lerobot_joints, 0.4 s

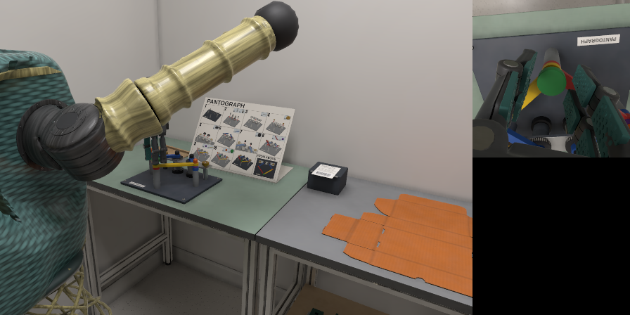R joints 124 34 57 132 -76 -64 -67, 519 -59 131, 1 0 -100, 46 89 0, 42. Torso joints 566. Base. Camera -446 -786 563, 86 37 -34, 41 -91 3
{"j1.pos": 124.0, "j2.pos": 34.2, "j3.pos": 57.3, "j4.pos": 131.7, "j5.pos": -76.0, "j6.pos": -63.8, "j7.pos": -66.6, "grip.pos": 38, "t1.pos": 565.9, "forward.pos": 0.0, "left.pos": 0.0, "turn_left.pos": 0.0}

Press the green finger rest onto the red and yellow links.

{"j1.pos": 126.3, "j2.pos": 34.9, "j3.pos": 58.9, "j4.pos": 131.3, "j5.pos": -72.3, "j6.pos": -65.6, "j7.pos": -68.3, "grip.pos": 54, "t1.pos": 565.4, "forward.pos": 0.0, "left.pos": 0.0, "turn_left.pos": 0.0}
